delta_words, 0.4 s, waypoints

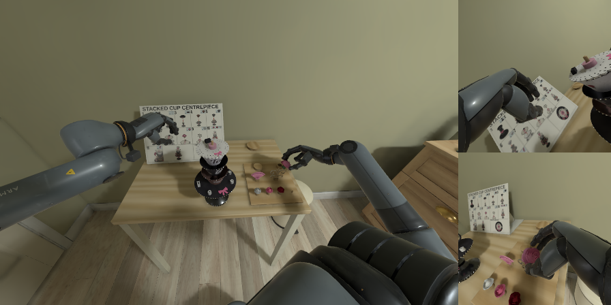R 257 445 488, -75 66 -9, -15 -4 99, 40, tips 16 19 123, 26 75 125, 6 76 124, -13 42 57. L -199 281 441, 25 82 52, -37 58 -73, 19, tips 17 -29 123, 25 -65 124, 6 -65 124, -13 -40 67. Base. Head -34 39. Camera 1303, 0 62 78, 100 0 0

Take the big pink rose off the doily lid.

R right 16 down 16 away 4 tipnear 2 cw 5 tipleft 1 close 15t503515498i499492499m500493498r500501499 L right 1 up 1 tipaway 0 close 1t500500500i500500500m500500500r500500499 B500500500 E503500
